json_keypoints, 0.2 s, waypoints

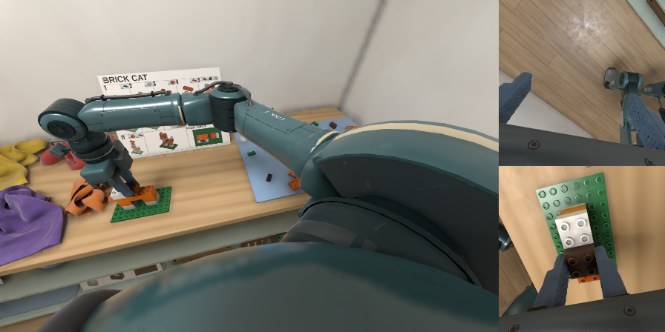R 519 -8 91, 0 -1 -100, 86 -51 0, 31. L 336 469 225, 0 0 -100, 0 -100 0, 110. Base. Head -44 46. Camera 87 -56 464, 50 -48 -72, -69 -72 0
{"right": {"points": [518.4, -7.3, 211.2, 496.8, 4.7, 91.1, 540.3, -21.1, 91.4]}, "left": {"points": [335.8, 469.0, 345.3, 335.7, 404.1, 225.3, 335.8, 534.1, 225.4]}, "base": [0.0, 0.0, 0.000], "head": [-0.767, 0.806]}

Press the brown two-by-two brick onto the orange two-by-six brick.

{"right": {"points": [519.8, -6.1, 207.2, 511.3, -1.6, 87.2, 528.5, -11.9, 87.3]}, "left": {"points": [335.7, 468.9, 345.3, 335.6, 403.9, 225.3, 335.8, 533.9, 225.3]}, "base": [0.2, 0.3, 0.001], "head": [-0.765, 0.806]}
